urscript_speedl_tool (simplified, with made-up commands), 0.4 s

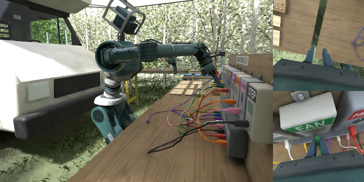R 420 148 934, 49 85 -17, -35 1 -94, 14. L 321 136 1535, 19 98 -7, -34 0 -94, 28. Base. Camera 368, 0 18 98, 100 2 0

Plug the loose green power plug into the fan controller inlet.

right: speedl(in_tool([0.018, -0.001, 0.022, 0.00, 0.02, 0.02]), a=5)
right: rq_move(255)
left: speedl(in_tool([0.000, 0.000, 0.000, 0.00, 0.00, 0.00]), a=5)
left: rq_move(191)
set_base([-0.001, 0.000, -0.001])
